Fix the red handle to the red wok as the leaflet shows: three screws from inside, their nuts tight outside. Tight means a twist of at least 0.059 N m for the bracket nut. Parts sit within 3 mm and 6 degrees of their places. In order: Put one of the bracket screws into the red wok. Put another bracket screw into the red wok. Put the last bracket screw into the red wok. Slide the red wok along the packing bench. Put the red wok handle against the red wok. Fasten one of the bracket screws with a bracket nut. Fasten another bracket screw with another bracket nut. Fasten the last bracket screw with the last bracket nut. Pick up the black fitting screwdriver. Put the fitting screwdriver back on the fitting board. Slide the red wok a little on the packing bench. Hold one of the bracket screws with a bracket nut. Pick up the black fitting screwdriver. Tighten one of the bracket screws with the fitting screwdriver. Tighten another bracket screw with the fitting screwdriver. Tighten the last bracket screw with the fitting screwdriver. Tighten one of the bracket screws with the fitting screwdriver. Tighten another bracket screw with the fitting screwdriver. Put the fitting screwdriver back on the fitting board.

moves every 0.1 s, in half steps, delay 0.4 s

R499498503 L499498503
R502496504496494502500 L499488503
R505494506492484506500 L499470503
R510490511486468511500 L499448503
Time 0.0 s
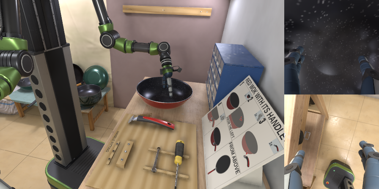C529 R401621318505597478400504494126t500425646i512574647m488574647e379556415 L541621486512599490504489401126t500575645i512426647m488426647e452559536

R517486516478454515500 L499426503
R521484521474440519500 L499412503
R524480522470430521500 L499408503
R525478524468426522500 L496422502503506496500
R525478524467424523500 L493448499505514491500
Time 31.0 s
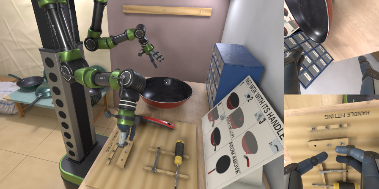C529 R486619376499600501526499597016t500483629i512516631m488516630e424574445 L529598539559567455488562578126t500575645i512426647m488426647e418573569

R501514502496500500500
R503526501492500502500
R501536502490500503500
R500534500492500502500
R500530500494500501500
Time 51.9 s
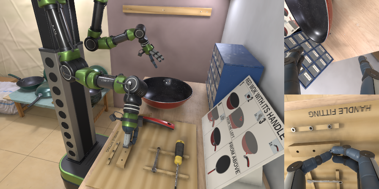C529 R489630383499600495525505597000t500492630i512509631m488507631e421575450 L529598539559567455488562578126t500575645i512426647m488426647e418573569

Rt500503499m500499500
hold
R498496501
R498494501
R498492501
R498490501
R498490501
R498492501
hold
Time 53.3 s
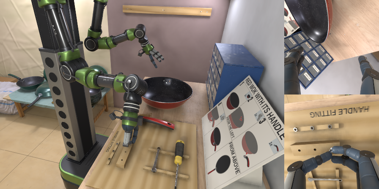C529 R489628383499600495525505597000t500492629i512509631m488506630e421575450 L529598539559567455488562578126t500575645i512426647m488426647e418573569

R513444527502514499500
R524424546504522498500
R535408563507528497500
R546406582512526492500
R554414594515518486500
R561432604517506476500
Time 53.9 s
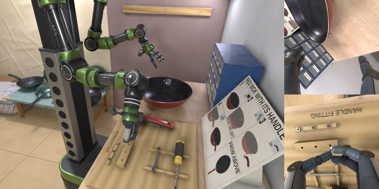C529 R490623385499600495528505596000t500492629i512509632m488506630e422575449 L529598539559567455488562578126t500575645i512426647m488426647e418573569

R564448609520496468500
R566466610527490465500
R566480608534490466500
R565488602541492469500
R565494598544494472500
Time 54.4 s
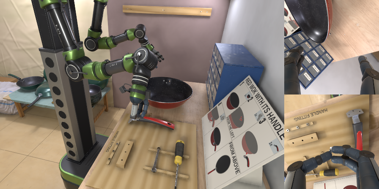C529 R498607398504600501542498591000t500492629i512509632m488506630e428574450 L530598539559567455488562578126t500575645i512426647m488426647e418573569

R564494596547496477500
R563496594549498481500
R560496593549500485500
R560496591551500491500
R561496590551500495500
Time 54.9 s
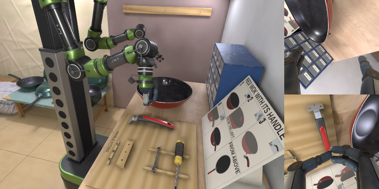C529 R513601422527593524533467588000t500492629i512509632m488506630e428574451 L529598539559567455488562578126t500575645i512426647m488426647e418573569

R561496590553500499500
R561498590551500504500
R561498590551498509500
R560502591548496517500
R560506593545492520500
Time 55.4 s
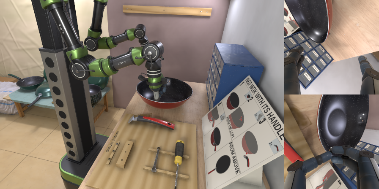C529 R526600442535577553529437572000t500492629i512509632m488506630e434572450 L529598539559567455488562578126t500575645i512426647m488426647e418573569

R560514602542492518500
R559520609537494511500
R555532618529496504500
R549544621521498499500
R541558622514500498500
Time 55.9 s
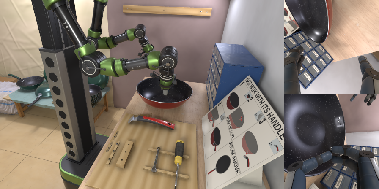C529 R539600461528557577533419548000t500492629i512509632m488506630e446567449 L529598539559567455488562578126t500575645i512426647m488426647e418573569

R535566619
R529564606
R523556589
R513536558
R506518530
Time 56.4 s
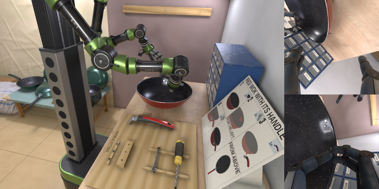C529 R549606482523543587535413533000t500492629i512509632m488506630e458561452 L530598539559567455488562578126t500575645i512426647m488426647e417573569

hold
Rt500501500i500496497
hold
hold
Rt500502499
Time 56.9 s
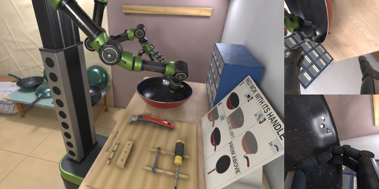C529 R555617501523541588535412531000t500492629i512509632m488506630e464557458 L530598539559567455488562578126t500575645i512426647m488426647e417573569

hold
R496498497
hold
hold
hold
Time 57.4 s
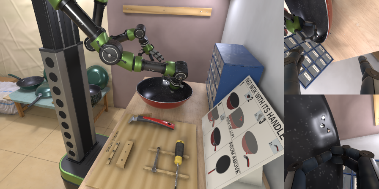C529 R555617501524541588535412531000t500492630i512508630m488506630e464557459 L530598539559567455488562578126t500575645i512426647m488426647e417573569

Rt500503498i500498500
hold
hold
R479500517
R463502533
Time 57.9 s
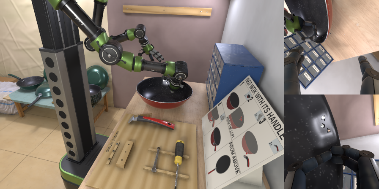C529 R555617501524541588535412531000t500492630i512507630m488506630e464557458 L530598539559567455488562578126t500575645i512426647m488426647e417573569

R456504546
R460502546
R474504537
R484506528
R494504516
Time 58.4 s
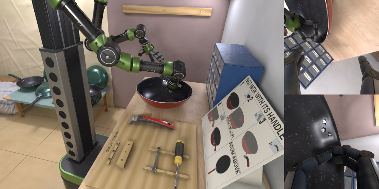C529 R552617504524541588535412531000t500492630i512508632m488506630e461559459 L530598539559567455488562578126t500575645i512426647m488426647e417573569

R497502508
hold
hold
hold
R499498503
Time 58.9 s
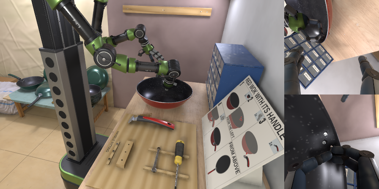C529 R548619510524541588535412531000t500492630i512508632m488506630e456562462 L530598539559567455488562578126t500575645i512426647m488426647e418573569

R502500504
R503500505
R501500506
R500500504
R498500505
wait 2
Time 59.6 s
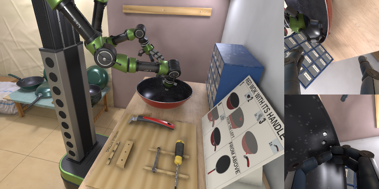C529 R548619511524541588535412531000t500492630i512508632m488506630e457562462 L529598539559567455488562578126t500575645i512426647m488426647e417573569

hold
hold
R499500503
R498502505
hold
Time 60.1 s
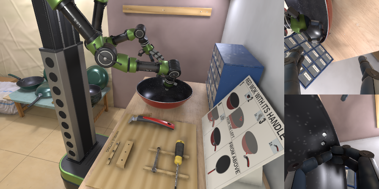C529 R548619512524541588535412531000t500492630i512508632m488506630e457562463 L530598539559567455488562578126t500575645i512426647m488426647e417573569

hold
R498498501
hold
hold
R498500505
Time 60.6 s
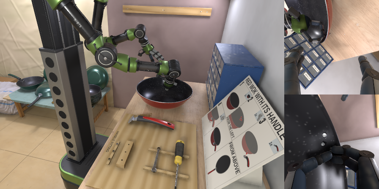C529 R549619512524541588535412531000t500492630i512508632m488506630e457562463 L530598539559567455488562578126t500575645i512426647m488426647e417573569

R500502509
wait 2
R497500504
hold
Rt500503498i500496498
hold
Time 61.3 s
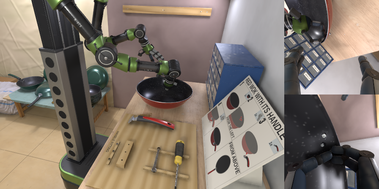C529 R549620513524541588535412531000t500492630i512508632m488506629e458561463 L530598539559567455488562578126t500575645i512426647m488426647e417573569

Rt500501499i500498499
Rt500500501i500499500
R498500501t500498500i500502500m500502500
Rt500497500i500503500m500503500
Rt500495500i500505500m500505500
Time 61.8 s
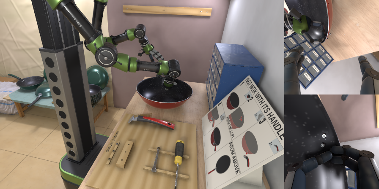C529 R549620514524541588535412531000t500492629i512508632m488505629e458561464 L530598539559567455488562578126t500575645i512426647m488426647e418573569

Rm500505501
Rt500496500i500503500m500505501
Rt500497500m500505501
Rm500504502
Rt500499500
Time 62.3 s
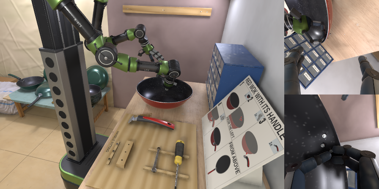C529 R549620514524541588535412531002t500490629i512511632m488507628e458561464 L530598539559567455488562578126t500575645i512426647m488426647e418573569

Rt500501500m500503502
Rt500501500
Rm500503502
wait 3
R496494491t500496500i500504499m500507502
R494490478i500503499m500508503
R496488460
R501488446m500501501
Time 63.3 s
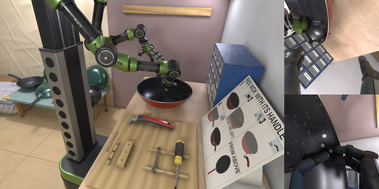C529 R549620514524541588535412531009t500487629i512514632m488511629e458561464 L530598539559567455488562578126t500575645i512426647m488426647e417573569

R504490438m500498500
R504492440
R502494459
R500496478
hold
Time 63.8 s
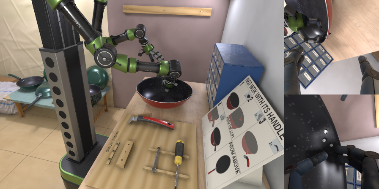C529 R549618509524541588535412531017t500483629i512516631m488518631e457562462 L530598539559567455488562578126t500575645i512426647m488426647e417573569

hold
hold
R484484481 Lt500496500i500504500m500504500
R469466459 Lt500488500i500512500m500512500
R450448433 Lt500488500i500512500m500512500
R438436417 Lt500489500i500511500m500511500
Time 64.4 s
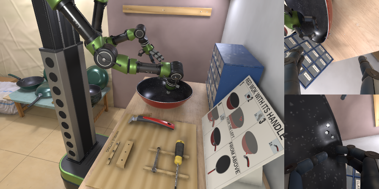C529 R549618501524541588535412531016t500483629i512516631m488516631e458562459 L530598539559567455488562578126t500575645i512426647m488426647e417573569

R429432403496500500500 Lt500489500i500511500m500511500
R426434398488500499500 Lt500489500i500511500m500511500
R427444400480502492500 Lt500489500i500511500m500511500
R431456402474506484500 Lt500489500i500511500m500511500
R432466406467506478500 Lt500489500i500511500m500511500
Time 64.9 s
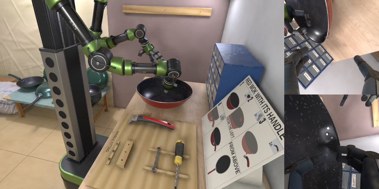C529 R544611492524541588535412531016t500483629i512516631m488516631e450566456 L530598539559567455488562578107t500563646i512439647m488439647e417573569

R434474410463506478500 Lt500489500i500511500m500511500
R438480412457504481500 Lt500489500i500512500m500512500
R441484415455502484500 Lt500489500i500512500m500512500
R448488419452500488500 Lt500496500i500503500m500503500
R448492421451498490500 Lt500490498i500507499m500507499
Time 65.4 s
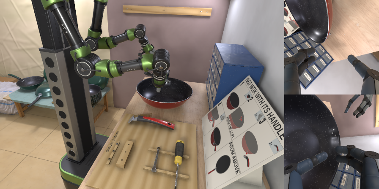C529 R531601474529549582531414541016t500483629i512516631m488516631e435572453 L530598539559567455488562578078t500548646i512453647m488453647e418573569

R449494422451496495500 Lt500496500i500504500m500504500
R450494424451496499500 Lt500491498i500507499m500508499
R452492423451496504500 Lt500480494i500517496m500517496
R452494423451496508500 Lt500495499i500504499m500504499
R451494421451496513500 Lt500505502i500498501m500497501
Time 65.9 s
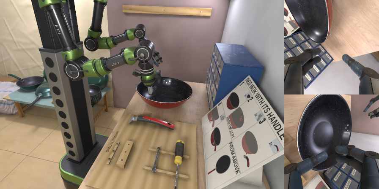C529 R519598456537567564523427564016t500483629i512516631m488516631e423575454 L529598539559567455488562578051t500535646i512467647m488467647e418573569

R450494420452498516500
R448494419454500520500
R446494415456502524500
R439496410458506527500 Li500499500
R433496402460512528500
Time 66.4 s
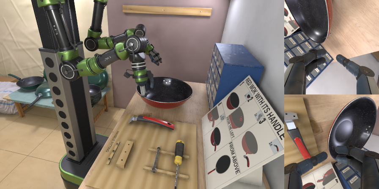C529 R509597438534587536521456587016t500483629i512517631m488516631e418576456 L529598539559567455488562578028t500522644i512477645m488477645e418573569

R424498397467520527500
R416500394474526524500 L497500499
R407504394480532518500 L496502487502502504500
R403506396484536512500 L493504472503506507500
R399508400485536505500 L489506450507510514500
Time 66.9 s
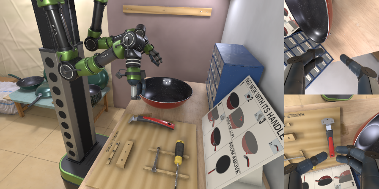C529 R497597419520598507528487595016t500483629i512517631m488516631e417576456 L530598539559567455488562578040t500529646i512472647m488472647e418573569

R396508404483534497500 L481510434509512518500
R392510405482532491500 L471512421512512521500
R390510406481530487500 L456518419512510521500
R389510407479530488500 L440530436502504519500
R390510409479528488500 L429540459489496519500
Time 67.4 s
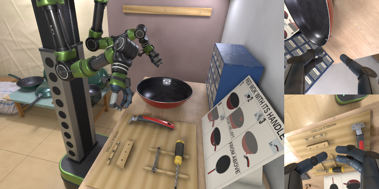C529 R479597397508599491548505588016t500483629i512517631m488516631e413577455 L529599535555570455488560579040t500529646i512472647m488472647e421573570

R391510408478528486500 L430544478476486525500
R392510410478528486500 L440538487469482533500
R403510418481526487500 L458530491470482534500
R420508432482522491500 L472522493477486531500
R449506454 L483512497485490520500
